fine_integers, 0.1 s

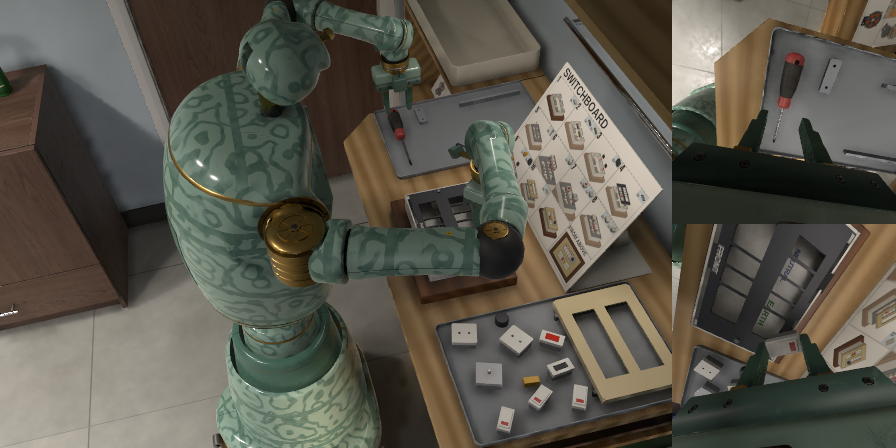R 480 -66 129, 1 -1 -100, 75 66 0, 44. L 409 369 110, 0 0 -100, 100 -2 0, 44. Base. Camera 85 -1005 1242, 6 67 -74, 97 -21 -11
47975,-6626,12852,12919,28517,-24,4371,40864,36936,11012,22413,22010,41,4420,0,0,0

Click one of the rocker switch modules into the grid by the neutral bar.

46854,-1873,12901,17491,26057,100,3375,40860,36943,11009,22406,22004,33,4420,-11,4,1
